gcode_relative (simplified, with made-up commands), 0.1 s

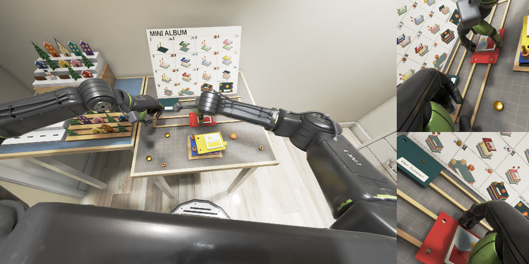R 520 36 26, 2 0 -100, 98 18 2, 72, tips 15 3 124, 24 89 126, 6 90 125, -10 42 59, -22 40 54. L 426 209 99, 0 0 -100, -83 56 0, 9, tips 17 -30 106, 18 -64 108, 6 -43 74, -10 -40 66, -22 -39 59. Base. Head 5 57. Camera 93 8 547, 55 5 -84, 9 -100 0

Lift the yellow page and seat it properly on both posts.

T1 G91 G1 X-1.0 Y-0.1 Z7.0 A0.0 B0.0 C0.0 S65.8
T1 M100 (thumb) 0.0 4.9 0.0
T1 M100 (index) -1.0 -2.2 0.0
T1 M100 (middle) 0.0 -1.6 0.0
T1 M100 (ring) 0.0 -0.3 -1.4
T1 M100 (little) 0.2 -0.1 -1.2
T2 G91 G1 X0.0 Y0.0 Z0.0 A0.0 B0.0 C0.0 S9.1
